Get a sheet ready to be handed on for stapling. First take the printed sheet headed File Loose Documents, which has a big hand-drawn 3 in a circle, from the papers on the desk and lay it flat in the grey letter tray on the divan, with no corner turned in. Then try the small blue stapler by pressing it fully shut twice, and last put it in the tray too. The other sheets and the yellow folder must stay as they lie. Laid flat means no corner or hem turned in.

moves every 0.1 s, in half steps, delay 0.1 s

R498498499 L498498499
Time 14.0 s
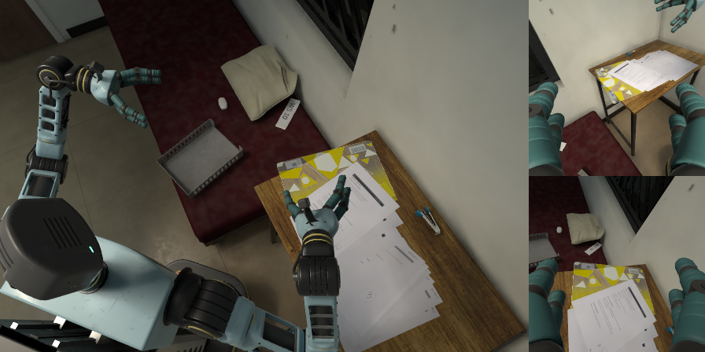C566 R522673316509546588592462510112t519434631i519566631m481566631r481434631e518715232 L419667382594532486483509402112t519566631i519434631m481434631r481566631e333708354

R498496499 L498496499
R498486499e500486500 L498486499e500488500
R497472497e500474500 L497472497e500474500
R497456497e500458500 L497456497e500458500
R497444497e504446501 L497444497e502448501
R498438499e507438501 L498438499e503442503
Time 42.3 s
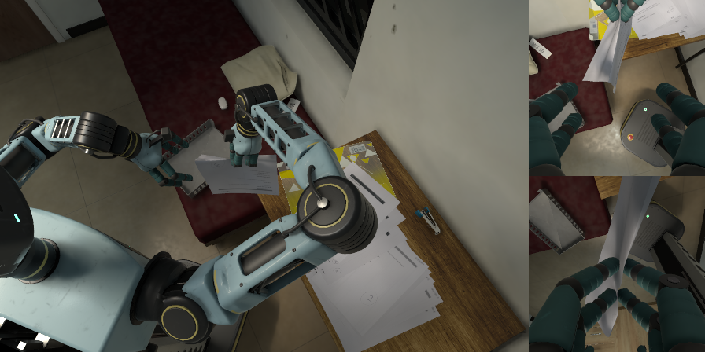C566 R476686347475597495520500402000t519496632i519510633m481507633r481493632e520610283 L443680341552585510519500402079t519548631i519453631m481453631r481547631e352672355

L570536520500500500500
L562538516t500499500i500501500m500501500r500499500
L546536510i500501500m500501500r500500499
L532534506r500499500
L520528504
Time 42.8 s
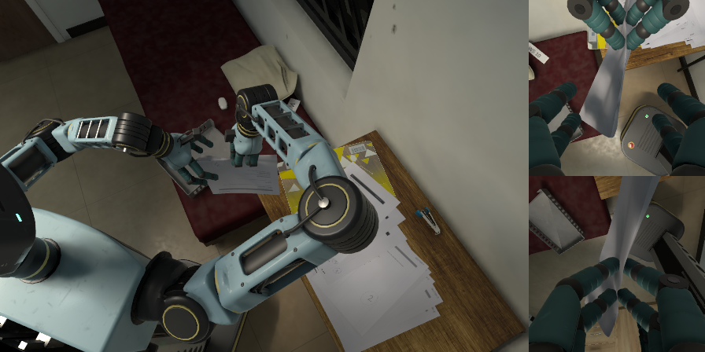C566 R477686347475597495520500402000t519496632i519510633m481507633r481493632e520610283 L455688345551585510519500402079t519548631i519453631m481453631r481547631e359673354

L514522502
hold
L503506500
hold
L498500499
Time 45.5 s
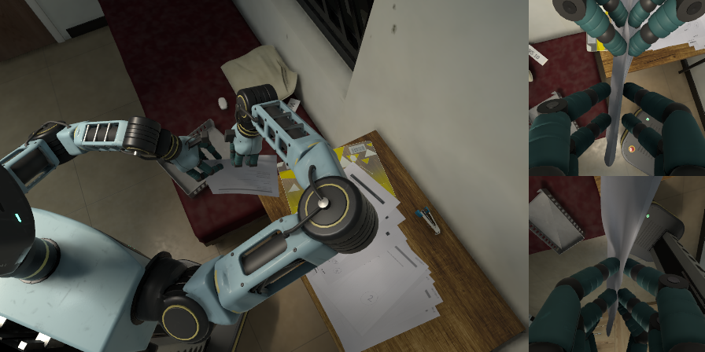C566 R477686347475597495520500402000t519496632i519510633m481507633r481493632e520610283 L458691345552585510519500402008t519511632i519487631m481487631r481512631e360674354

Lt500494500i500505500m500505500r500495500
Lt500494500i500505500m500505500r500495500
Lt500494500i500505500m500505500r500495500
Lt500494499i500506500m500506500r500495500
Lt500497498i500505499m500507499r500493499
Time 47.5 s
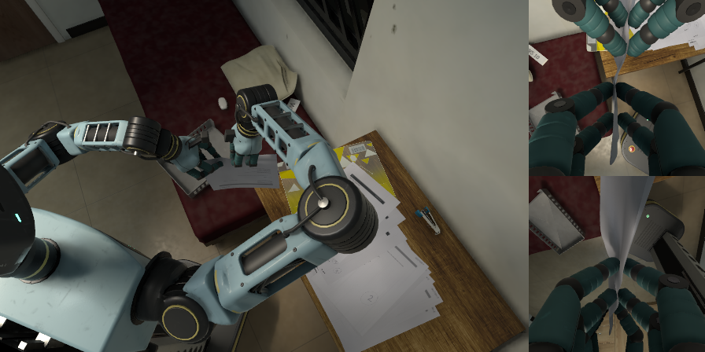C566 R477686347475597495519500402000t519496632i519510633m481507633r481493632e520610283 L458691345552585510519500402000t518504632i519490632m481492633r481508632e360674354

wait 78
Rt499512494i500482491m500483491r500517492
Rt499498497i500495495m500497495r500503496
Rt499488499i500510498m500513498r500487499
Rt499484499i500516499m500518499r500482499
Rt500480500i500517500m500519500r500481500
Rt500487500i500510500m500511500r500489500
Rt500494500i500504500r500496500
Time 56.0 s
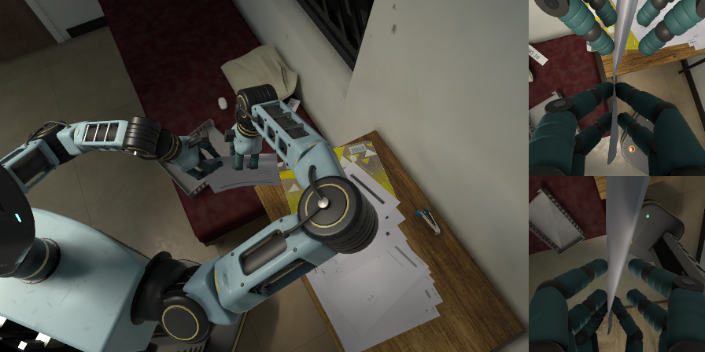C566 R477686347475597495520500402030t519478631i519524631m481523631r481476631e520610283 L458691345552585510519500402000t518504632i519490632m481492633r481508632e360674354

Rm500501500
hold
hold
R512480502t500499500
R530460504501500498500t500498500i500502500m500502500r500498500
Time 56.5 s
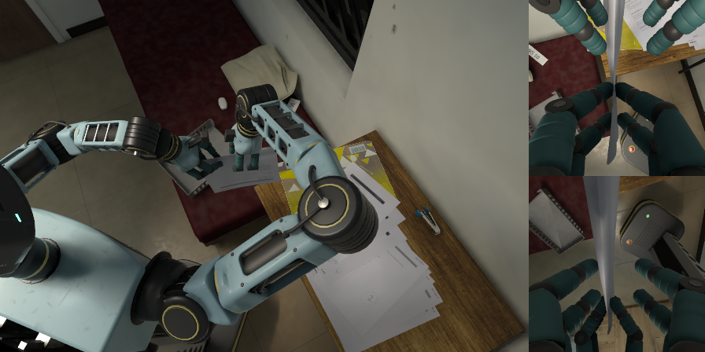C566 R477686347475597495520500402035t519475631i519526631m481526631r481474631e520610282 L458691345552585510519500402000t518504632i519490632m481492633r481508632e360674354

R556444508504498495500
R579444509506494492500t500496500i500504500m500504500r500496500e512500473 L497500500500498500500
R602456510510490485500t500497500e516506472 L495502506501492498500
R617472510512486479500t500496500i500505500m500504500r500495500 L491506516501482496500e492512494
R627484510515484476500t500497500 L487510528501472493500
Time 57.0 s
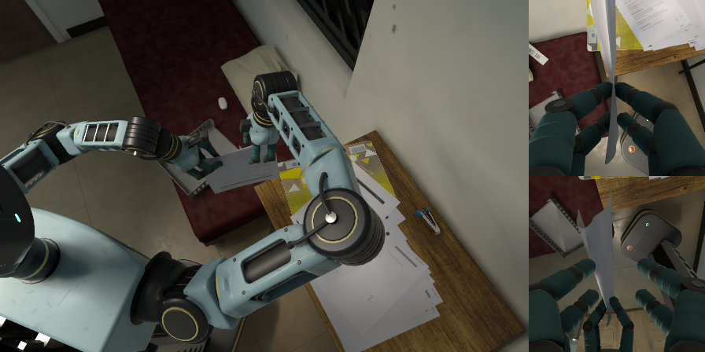C566 R492676349480598498523503403042t519471631i519529631m481529631r481471631e523610276 L457691346552585511521500402000t518504632i519490632m481492633r481508632e359675353

R630488510516484474500t500496500i500505500m500505500r500495500 L483512538501464493500
R633488507518484473500 L483514545499458492500
R632488504519482471500t500495500i500505500m500505500r500495500 L481516547501454490500
R632484501519482471500 L481516547501452490500
R632482499519482471500t500495500i500505500m500505500r500495500 L481516547502452491500
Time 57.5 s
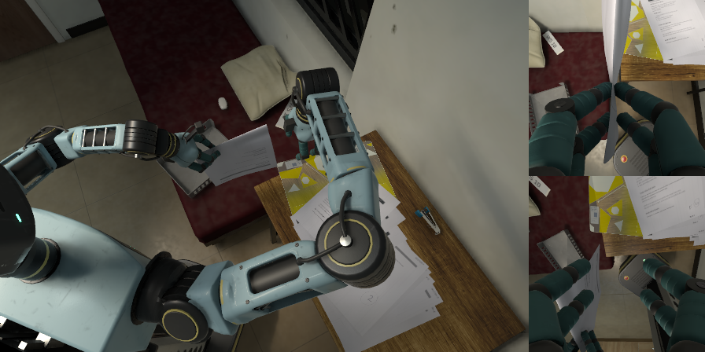C566 R521673351497600509536510407054t519465631i519535631m481535631r481465631e526613269 L455694355552582526548497412000t519504632i519490632m481492633r481508632e356678352

R630478494519482471500 L480516549502452491500
R630476492519482471500t500496500i500505500m500505500r500495500 L482516550502452491500
R630472489519482471500t500497500e514524465 L482518550502452488500
R628470488519482469500t500495500i500505500m500505500r500495500e513526466 L482518550502452488500e496496502
R628468482519482469500e511528465 L483520551502454488500e495480512
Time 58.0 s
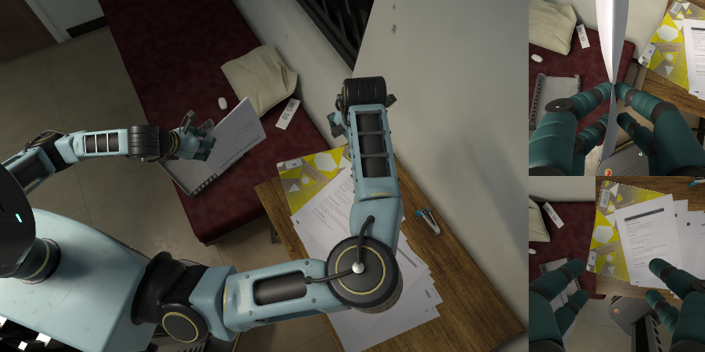C566 R546669351511597522549514414064t519460631i519540631m481540631r481460631e529616262 L452698365546578542572494431000t519504632i519491632m481492633r481508633e355680350

R626464478521482468500t500495500i500505500m500506500r500495500 L485522555503454490500e498468521
R625458472521480468500i500504500r500496500 L486526557502454488500e502466523
R624456468521480468500t500495500i500506500m500506500r500494500 L487528559503454487500e506466521
R620452463521480468500 L488530561503454487500e510466519
R617450457523480467500t500495500i500506500m500505500r500494500 L490532562502454486500e517466517
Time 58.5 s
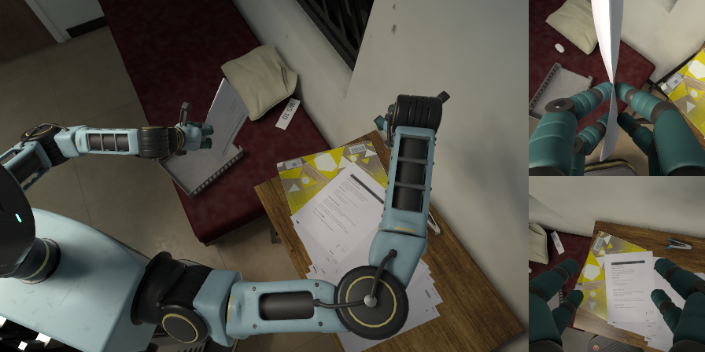C566 R577661346528587541565514425078t519453631i519547631m481547631r481453631e531623252 L449704379534574558592487463000t519504632i519491632m481492633r481508633e354674354

R612446451523480467500t500496500m500504500 L490532562502454486500e523468516
R609444442521480466500t500494500i500506500m500506500r500494500 L490530562503454484500e527468515
R601438436523480467500t500496500 L488528563503454484500e531468513
R594438432523480467500t500495500i500505500m500505500r500495500 L487526565503454484500e532466511
R582440433521480468500 L483524570501454483500e532466511
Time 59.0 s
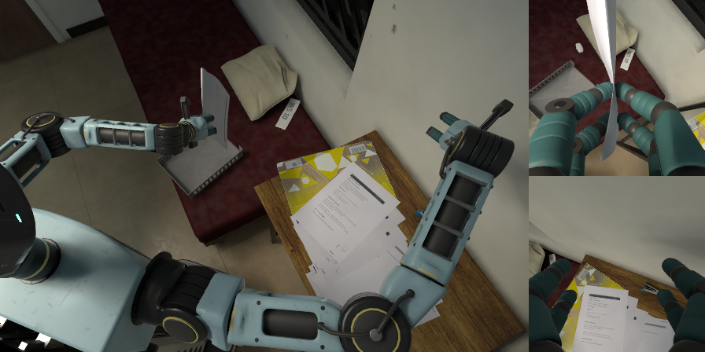C566 R601649335539571559578509438092t519446631i519554631m481554631r481446631e532630245 L447711393520570569597477495000t519504632i519491632m481492633r481508633e359667357

R570446439519482471500t500497500i500504500m500504500r500496500 L484520572500456482500e532468509
R557454448515486476500 L480516577500456479500e532466509
R545462459514490480500 L477512580500458479500e529466506
R525474474 L472504583499458476500e523468507
R509486486 L465492585498460475500
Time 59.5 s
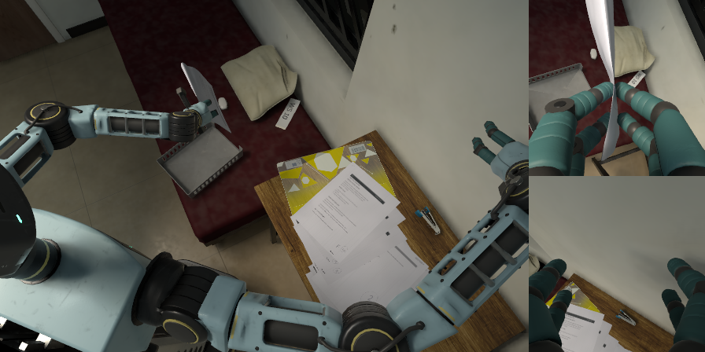C566 R615639324542556571586501449100t519442631i519558631m481558631r481442631e531632243 L443715409507568573589464526000t519504632i519491632m481492633r481508633e365660359

R500494494 L453476586496462473500
L442460587493464474500
L437450581493468474500
L438446571492474475500
L444452557494478479500
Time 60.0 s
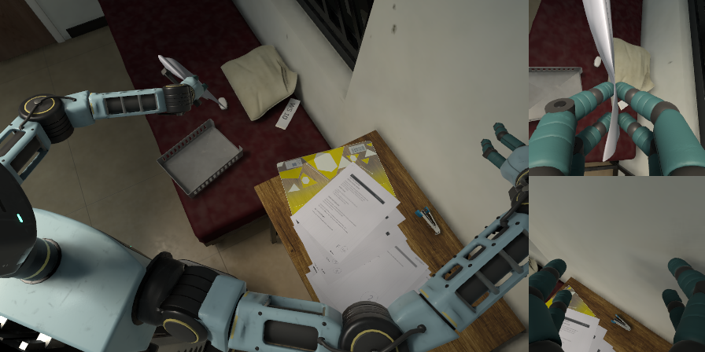C566 R616638323543554572586500449100t519442631i519559631m481558631r481442631e531633243 L434710426500570571573451548000t519504632i519491632m481492633r481508633e363657361

L454460545494484485500
L471474528498490490500
L486486514
hold
hold
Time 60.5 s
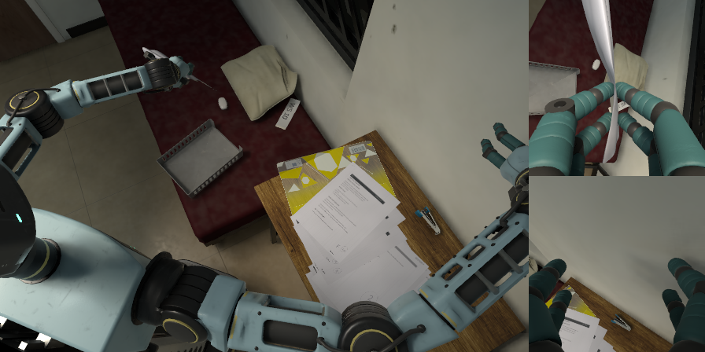C566 R616638323543554572586500449100t519442631i519559631m481558631r481442631e531632243 L426702436500573569561445557000t519504632i519491632m481492633r481508633e358654362

hold
hold
hold
R494496498
hold
hold
R494498498
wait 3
L497500497
R494504498 L497504497
R494510498e500510503 L497512497e506512500
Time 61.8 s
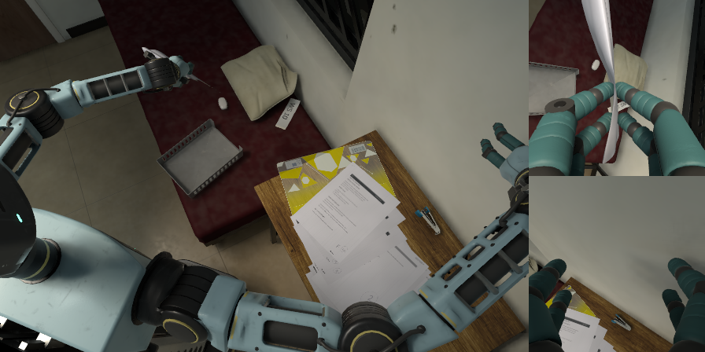C566 R615638323543554572586500449100t519442631i519559631m481558631r481442631e531633242 L426703435500572569561445557000t519504632i519491632m481492633r481508633e358654362

R496520499e500520503 L496520499e506522500
R497528497e500528503 L496528499e504532501
R497536497e500534503 L497536500e504538501
R497542497e500544503 L498544499e504546501
R494548498e500550503 L498550499e506552500
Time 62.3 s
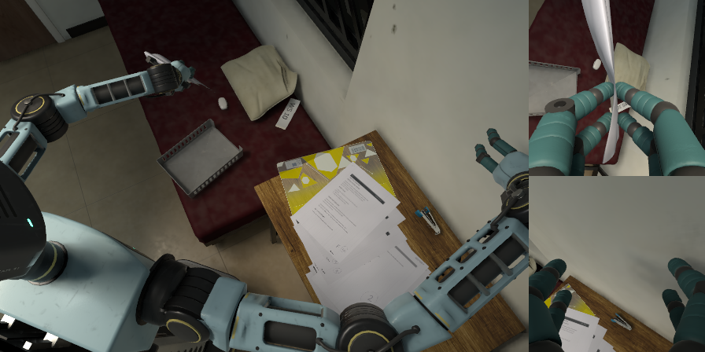C566 R615644323543554572586500449100t519442631i519559631m481558631r481442631e531637242 L426708436500572569561445557000t519504632i519491632m481492633r481508633e358658362

R494556498e500554500 L497558497e506556500
R496562499e500556500 L497562497e507558498
R497558497e500552500 L497558497e506554500
R497554497e500550500 L497554497e506554500
R495546496e500546503 L497548497e506550500
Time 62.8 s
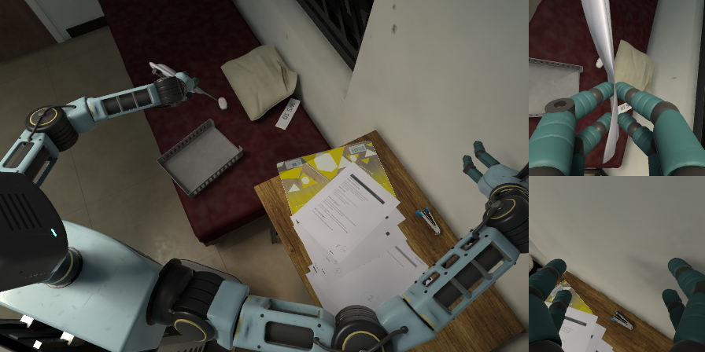C566 R615656323543555572586500449100t519442631i519559631m481558631r481442631e531649242 L426721435500572569561445557000t519504632i519491632m481492633r481508633e358670362

R494544498e500544503 L496544499e506548500
R494542498e500542503 L497542500e506544500
R496542499e500542503 L497544500e506546500
R496542499e500542503 L498546499e506546500
R497540497e500540503 L497542497e504544501
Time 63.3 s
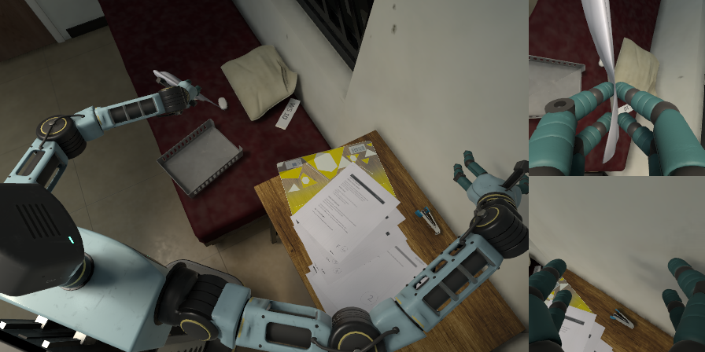C566 R615667323543555572586500449100t519442631i519559631m481558631r481442631e531661242 L426732436500572569561445557000t519504632i519491632m481492633r481508633e358682361

R497540497e500542503 L497542497e504544501
R497542497e500544503 L497542497e504546501
R496546499e500546503 L498546499e506548500
R496544499e500544503 L498544499e506548500
R496544499e499544502 L498546499e506546500
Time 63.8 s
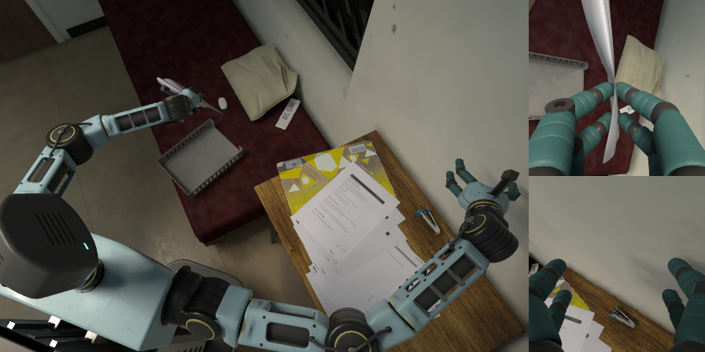C566 R615677323543555572586500449100t519442631i519559631m481558631r481442631e532671242 L426741436500572569561445557000t519504632i519491632m481492633r481508633e358692361

R497542497e500542503 L497542497e503546500
R497544497e500542503 L497544497e504546501
R497546497e500544503 L497546497e504548501
R496546499e500548503 L497548500e506550500
R496544499e500546503 L497546500e506548500
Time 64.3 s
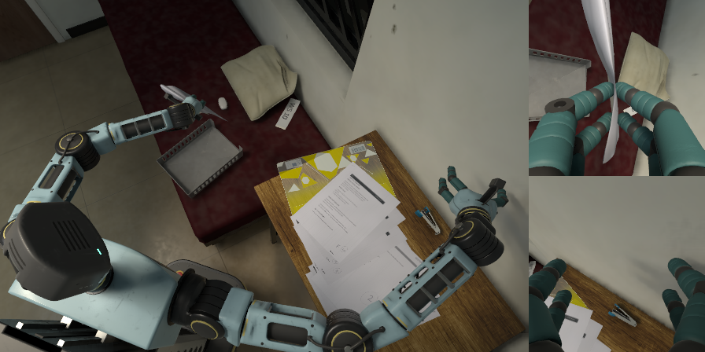C566 R615687323543554572586500449100t519442631i519559631m481558631r481442631e531681242 L426751435500572569561445557000t519504632i519491632m481492633r481508633e358702362

R496542499e500542503 L498542499e506546500
R497538497e500540503 L498540499e504544501
R497544497e499544502 L497546497e504548501
R497548497e499548502 L497550497e504550501
R496550499e500550500 L498550499e503552500
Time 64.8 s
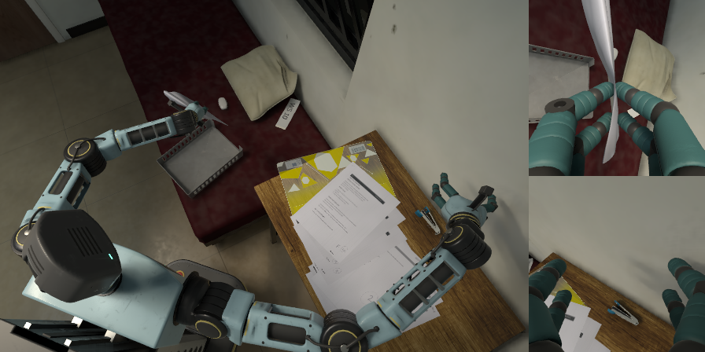C566 R615697323543554572586500449100t519442631i519559631m481558631r481442631e531691242 L426761435500572569561445557000t519504632i519491632m481492633r481508633e358711362

R496552499e500550500 L498550499e506552500
R496546499e499546502 L498546499e506550500
R497544497e500544503 L498546499e503548500
R497546497e500548503 L498548499e503550500
R497548497e500550503 L497550500e503552500
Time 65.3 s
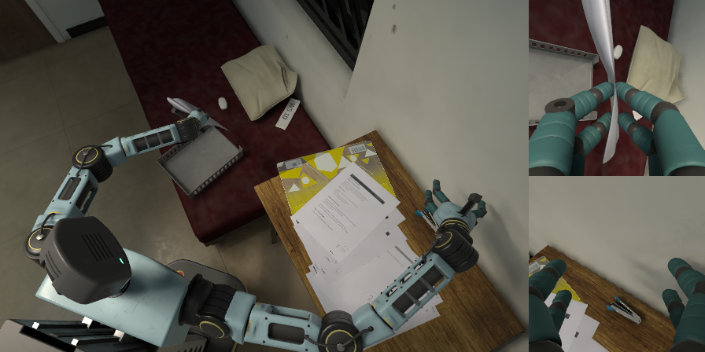C566 R615707323543554572586500449100t519442631i519559631m481558631r481442631e531701242 L426772435500572569561445557000t519504632i519491632m481492633r481508633e358722362

R496552499e500552500 L497552500e503554500
R496550499e500550500 L498552499e503554500
R497550497e500552500 L497552497e503554500
R497546497e500548503 L497548497e503550500
R497544497e500546503 L498544499e503548500
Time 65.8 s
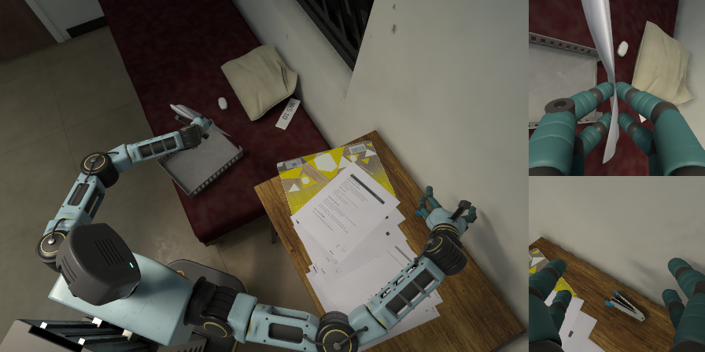C566 R615718323543554572586500449100t519442631i519559631m481558631r481442631e531712242 L426783435500572569561445557000t519504632i519491632m481492633r481508633e358733361

R496546499e500548503 L498548499e504550501
R496550499e500552503 L498552499e506554500
R497550497e500550503 L497550500e503552500
R497550497e500550503 L498550499e503552500
R497546497e500548503 L498548499e503552500
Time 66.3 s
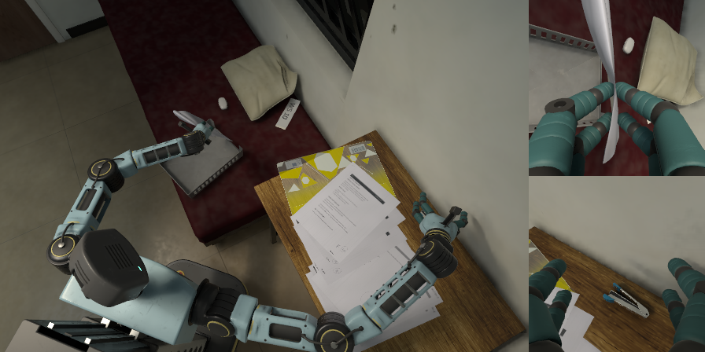C566 R615728323543555572586500449100t519442631i519559631m481558631r481442631e531721242 L426793436500572569561445557000t519504632i519491632m481492633r481508633e358742362

R496542499e500546503 L498544499e503552500
R497536500e500540506 L497536500e502546501
R498528499e500532506 L498530499e502536501
R497520497e500522503 L498520499e503526500
R496510499e502514501 L498512499
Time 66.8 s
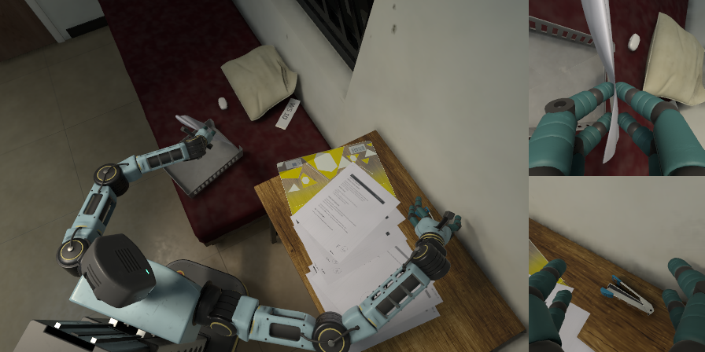C566 R615737323543555572586500449100t519442631i519559631m481558631r481442631e531732243 L426801436500572569561445557000t519504632i519491632m481492633r481508633e358753362

R496504499
hold
hold
hold
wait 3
L498522496
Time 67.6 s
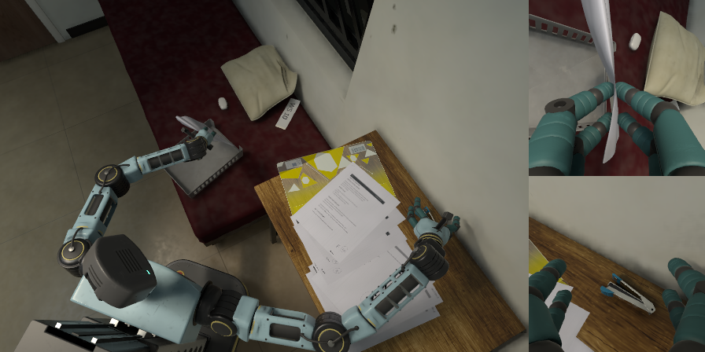C566 R615738323543554572586500449100t519442631i519559631m481558631r481442631e532733242 L426802436500572569561445557000t519504632i519491632m481492633r481508633e358754362

L495544493498500499500
L495572491
L493590486497502500500
L490598481495502503500
L481600476488502508500
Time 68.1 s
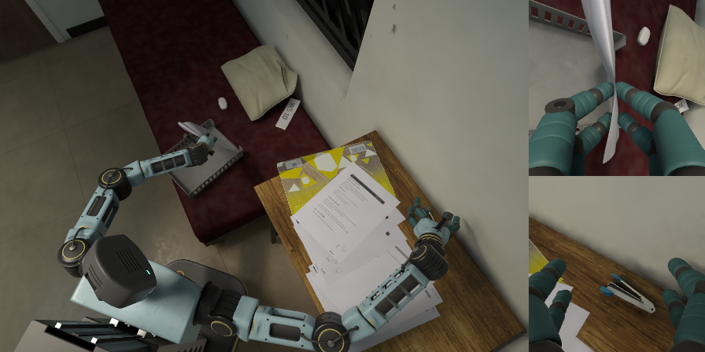C566 R615738323543555572586500449100t519442631i519559631m481558631r481442631e532733242 L425817434500574568562447558000t519504632i519491632m481492633r481508633e359760360

L475592471484500513500
L467586467482500519500
L464580465478500523500
L461576462477500525500
L461572462474500525500
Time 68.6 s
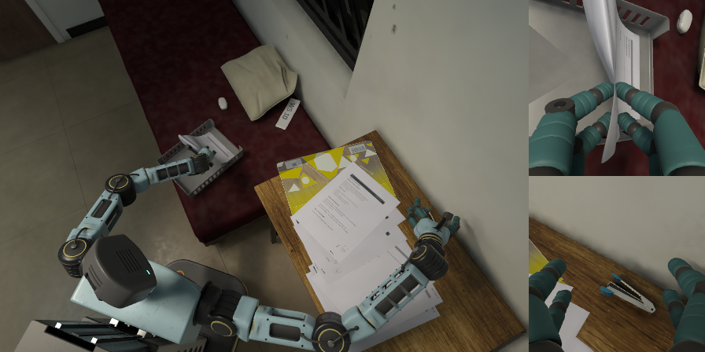C566 R615738323543554572586500449100t519442631i519559631m481558631r481442631e532733242 L419836427490582557568464564000t519504632i519491632m481492633r481508633e362766357

L461568462477500525500i500524488
L465562468478500523500
L471554473480500520500
L477544478483500517500
L481534482486500514500
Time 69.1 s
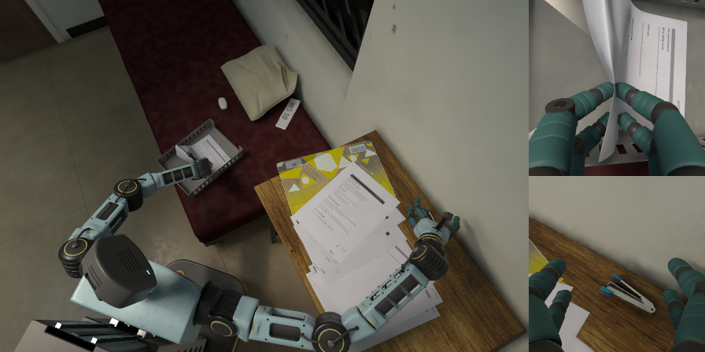C566 R615738323543555572586500449100t519442631i519559631m481558631r481442631e532733242 L412848421477587545572484568000t519504632i519491632m481492633r481508633e367769355

L489520488
L495510493
L497502497
hold
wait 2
Li500523488
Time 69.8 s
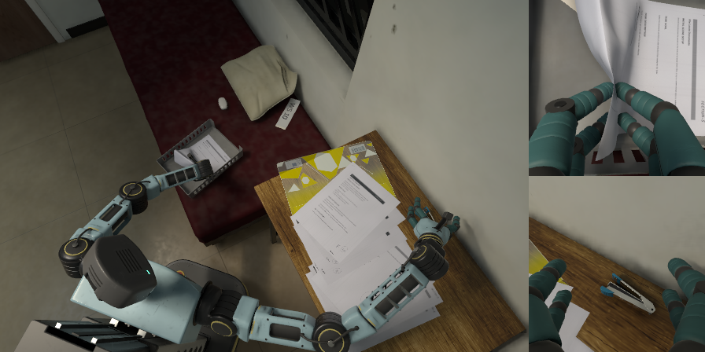C566 R615738323543554572586500449100t519442631i519559631m481558631r481442631e532733242 L410852419473587540573491568000t519504632i519491632m481492633r481508633e371771353

Lt500494495i500513493m500512492r500487492
Lt500513499i500493498m500492498r500507498
Lt500525499i500479499m500478499r500521499
Lt500524500i500476500m500475500r500525500
Lt500517499i500482500m500482500r500519500
Li500492500
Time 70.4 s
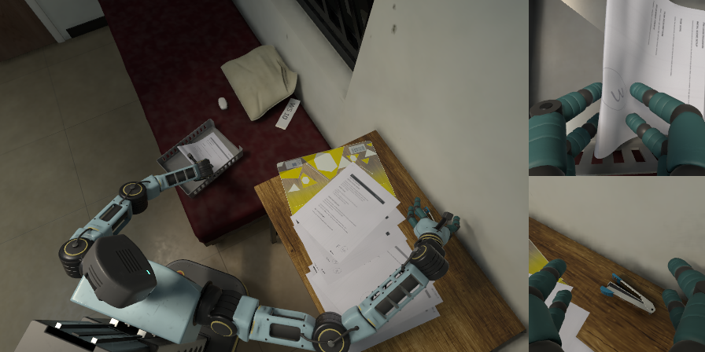C566 R615738323543554572586500449100t519442631i519559631m481558631r481442631e532733242 L410852419473587540573491568032t519525632i519477631m481477631r481522632e371771353

Lt500502500r500503500
hold
hold
L495496506505500497500
L491496514511500491500
L486494522516500484500
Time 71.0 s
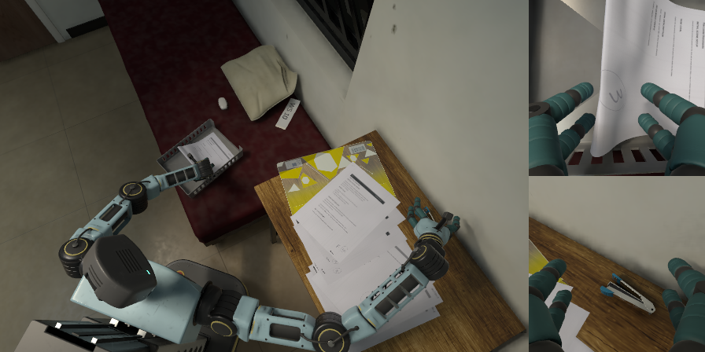C566 R615738323543554572586500449100t519442631i519559631m481558631r481442631e532733242 L410852419474587541573490568046t519531631i519469631m481469631r481532631e369771353

L485492527520500480500
L491492529522500477500
L497492529522500477500
L501492527520500480500
L503494524517500483500
